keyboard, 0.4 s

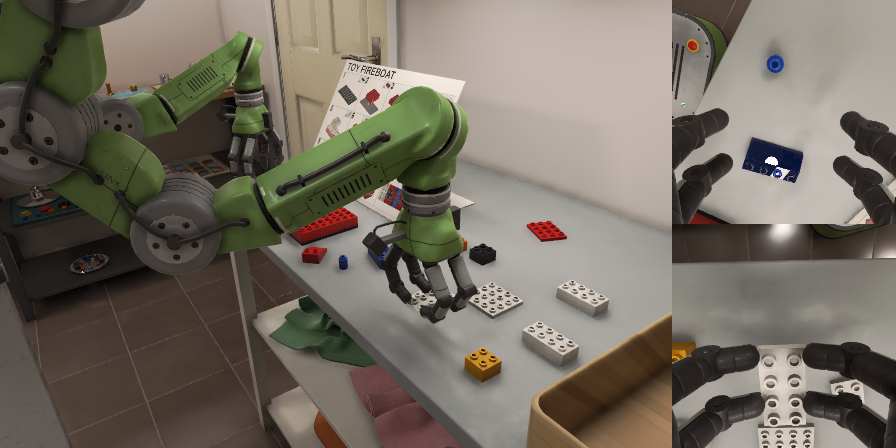R 95 421 590, 1 100 0, -52 0 86, 26, tips 18 -22 130, 18 20 130, -18 20 130, -18 -21 130. L -200 394 1102, 0 100 0, 46 0 89, 78, tips 19 47 146, 18 -47 147, -18 -47 146, -18 47 147. Base. Camera 469, -3 44 90, 100 7 0

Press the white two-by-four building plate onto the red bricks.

R> a6 r1 w11 q3 x15 L> x1
